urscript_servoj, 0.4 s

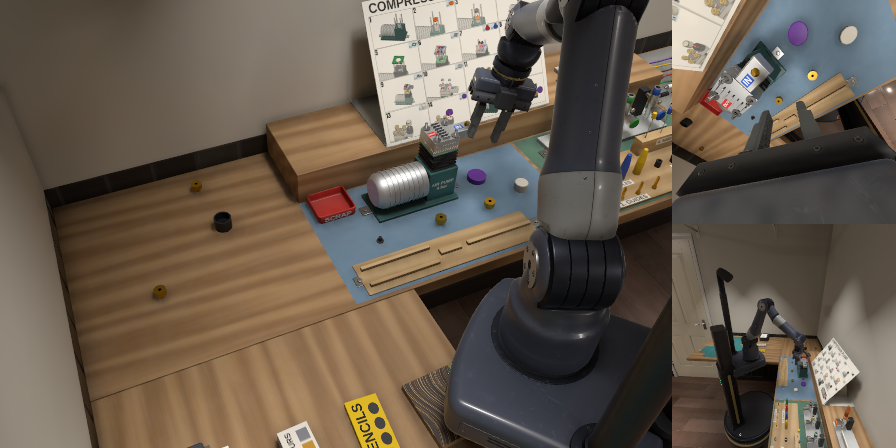R joints 64 35 86 13 65 -6, 291 -370 184, 15 18 -97, -89 -41 -21, 37. Torso joints 580. Base. Camera 79 685 964, 32 -63 -71, -89 -46 1
servoj([1.1209, 0.6116, 1.5049, 0.2350, 1.1397, -0.1085])
rq_move(170)
set_torso([0.580])
set_base([0.000, 0.000, 0.0000])

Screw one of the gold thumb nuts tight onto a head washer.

servoj([1.1017, 0.6178, 1.6490, 0.0526, 0.8909, -0.7530])
